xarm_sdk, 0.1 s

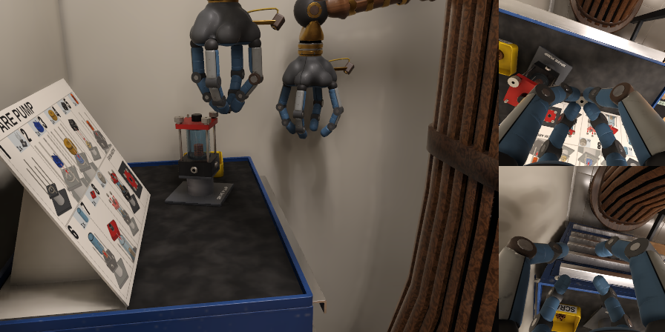R 200 -329 104, 0 0 -100, 54 84 0, 62, tips 0 -40 179, 41 0 179, -1 41 178, -40 0 179. L 423 -75 222, -1 0 -100, -88 47 0, 13, tips 0 16 178, 16 -1 178, 0 -16 178, -16 0 178. Base. Camera 490 804 382, -11 -94 -31, -99 13 -2
right.set_servo_cartesian([200.1, -329.1, 103.8, 180.0, 0.0, 147.4])
right.set_gripper_position(269)
right.move_thumb(0.0, -40.5, 178.8)
right.move_index(40.7, -0.2, 179.4)
right.move_middle(-0.5, 40.9, 178.4)
right.move_ring(-40.2, 0.0, 179.2)
left.set_servo_cartesian([422.8, -75.3, 221.9, 179.8, -0.2, -118.0])
left.set_gripper_position(57)
left.move_thumb(0.0, 16.3, 177.9)
left.move_index(16.4, -0.5, 178.1)
left.move_middle(-0.3, -16.5, 178.5)
left.move_ring(-16.4, 0.5, 178.1)
base.move(0.0, 0.0, 0.0)

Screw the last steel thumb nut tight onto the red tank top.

right.set_servo_cartesian([200.3, -329.9, 103.6, 179.9, 0.0, 147.4])
right.move_thumb(0.0, -40.6, 178.8)
right.move_index(40.8, -0.2, 179.4)
right.move_middle(-0.5, 41.0, 178.4)
right.move_ring(-40.3, 0.0, 179.1)
left.set_servo_cartesian([432.9, -96.5, 225.6, 180.2, 0.0, -95.7])
left.set_gripper_position(2)
left.move_thumb(0.0, 7.6, 172.8)
left.move_index(2.5, -0.4, 170.2)
left.move_middle(0.1, -2.1, 170.6)
left.move_ring(-2.5, -0.4, 170.2)
base.move(0.0, 0.1, 0.0)
